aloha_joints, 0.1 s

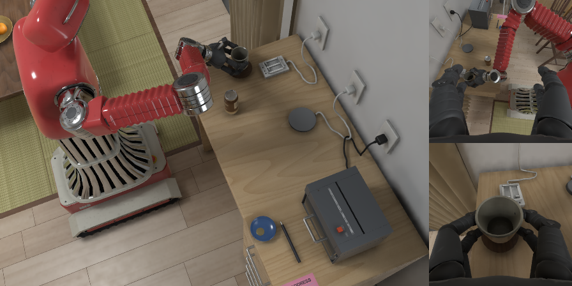R joints 120 21 -124 111 -142 71 25, 658 -76 790, 81 -5 -59, -7 -100 -1, 51, tips 19 -35 147, 18 32 146, -18 33 146, -18 -36 146. L joints 109 30 -44 100 -66 90 -91, 462 18 1153, 3 -74 -67, -99 -9 5, 126, tips 18 74 147, 18 -74 147, -18 -74 147, -18 74 147. Torso joints 244. Camera 276 -1020 2160, 11 43 -90, 93 -36 -6
[1.907, 0.522, -0.761, 1.738, -1.148, 1.563, -1.588, 1.00, 0.018, 0.074, 0.147, 0.018, -0.074, 0.147, -0.018, -0.074, 0.147, -0.018, 0.074, 0.147, 2.096, 0.359, -2.158, 1.943, -2.484, 1.231, 0.445, 0.41, 0.019, -0.035, 0.147, 0.018, 0.032, 0.146, -0.018, 0.033, 0.146, -0.018, -0.036, 0.146, 0.244]

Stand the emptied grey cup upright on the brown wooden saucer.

[1.907, 0.522, -0.761, 1.738, -1.148, 1.563, -1.587, 1.00, 0.018, 0.074, 0.147, 0.018, -0.074, 0.147, -0.018, -0.074, 0.147, -0.018, 0.074, 0.147, 2.075, 0.351, -2.163, 1.930, -2.498, 1.230, 0.451, 0.29, 0.018, -0.024, 0.144, 0.018, 0.015, 0.142, -0.018, 0.015, 0.142, -0.018, -0.020, 0.143, 0.244]
